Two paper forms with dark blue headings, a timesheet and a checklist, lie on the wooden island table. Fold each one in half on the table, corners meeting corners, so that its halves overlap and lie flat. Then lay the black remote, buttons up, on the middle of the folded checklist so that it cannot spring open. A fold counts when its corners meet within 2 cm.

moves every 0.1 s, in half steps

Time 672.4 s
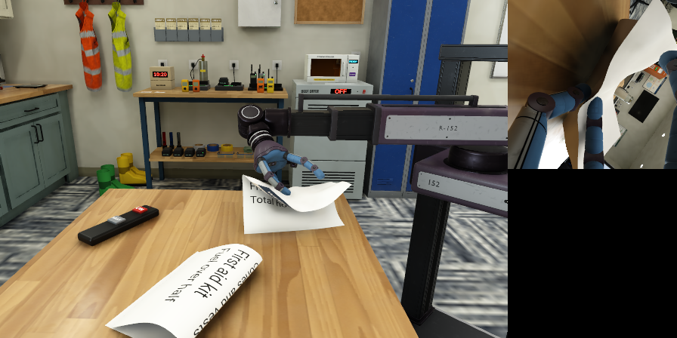C518 R520579447536549421509414450051t500490648i570540647m493507647e523548495

R500478500e501476498
R500478500e501476498
hold
hold
hold
hold
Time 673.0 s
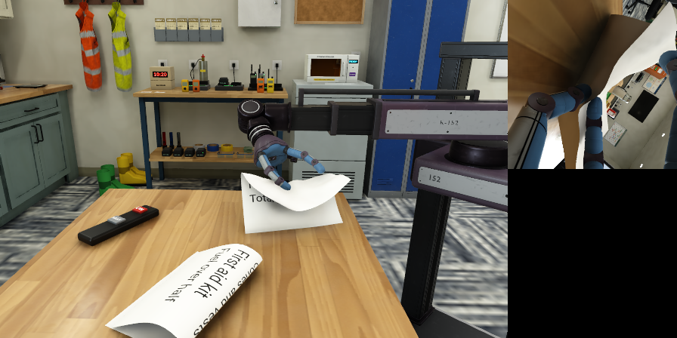C518 R520575447536550421509414450050t500490647i570540647m493506647e523545495

R499514506509498500500
R497526510518494500500
R497536514525490500500
R495534513525490500500
R496524512519494499500
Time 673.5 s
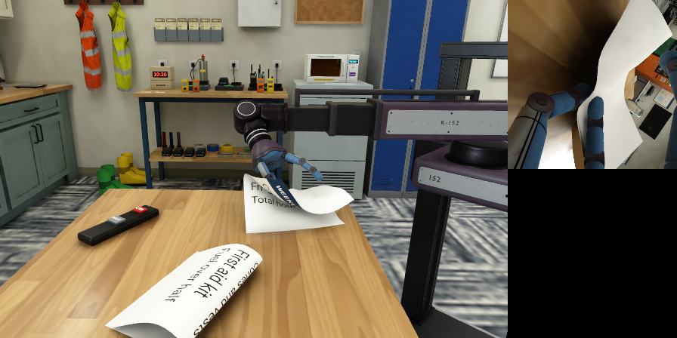C518 R519581450540559430512421440051t500490648i570540647m494508647e520545493

hold
hold
hold
hold
R500496500
R500486500e501484498
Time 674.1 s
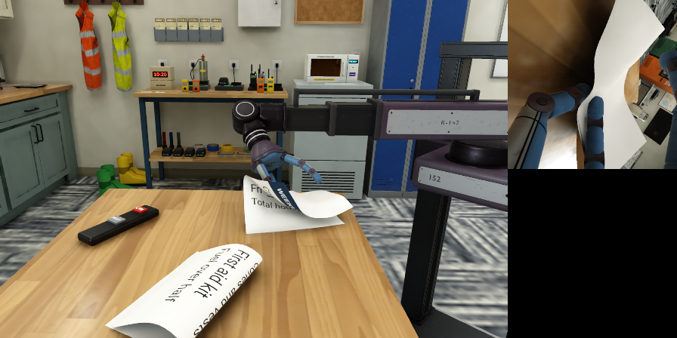C518 R519582450540561432512423438051t500490648i570540647m494508647e519545492

R500472500e501470498
R500466500e500464500
R500472500e500472500
hold
hold
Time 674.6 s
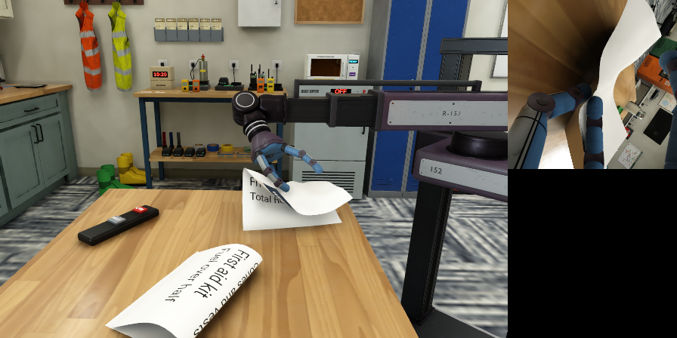C518 R519577450540561432512423438050t500490647i570540647m494507647e520539492

hold
R500512504509498500500
R498522508516498499500
R498530512522498500500
R498528512522498500500
R500520509517498502500
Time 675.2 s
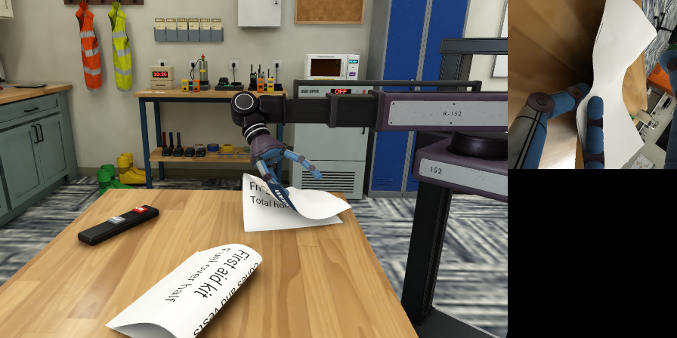C518 R519581452541568439512430430051t500490648i570540647m494507647e519539490

hold
R499504502
hold
hold
hold
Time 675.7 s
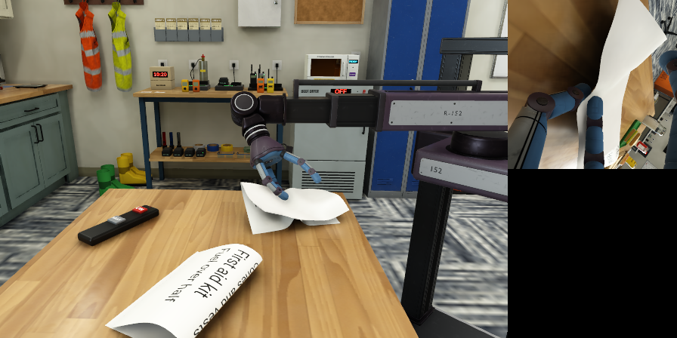C518 R519583453541571443513433427051t500490648i570540647m494507647e519539489

hold
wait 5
R500496500
R500486500e500486500
R500472500e500472500
R500464500e500466500
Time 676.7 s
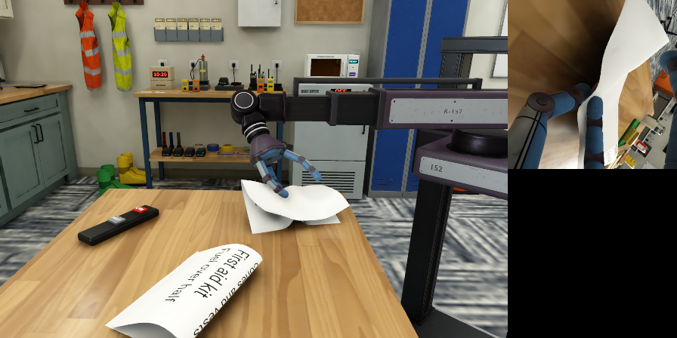C518 R519580453541571442513433427051t500490648i570540647m494507647e519537489

R500470500e500470500
hold
hold
hold
hold
